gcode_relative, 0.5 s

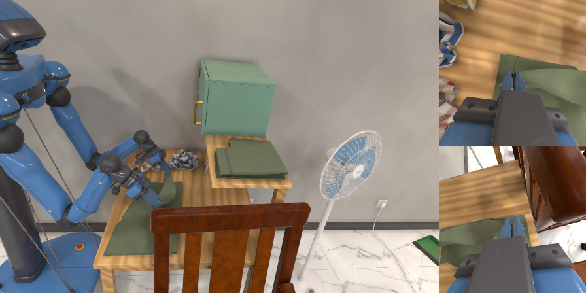R 587 -270 234, 71 -2 -71, -3 -100 0, 7. L 605 115 122, 57 0 -82, 1 -100 0, 7. Base. Camera 668 -1095 932, 14 87 -47, 99 -10 10

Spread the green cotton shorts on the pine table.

T1 G91 G1 X-42.7 Y-0.2 Z-50.6 A0.1 B0.3 C0.7 S7.5
T2 G91 G1 X-14.3 Y0.0 Z-18.9 A0.0 B-2.2 C0.0 S7.9
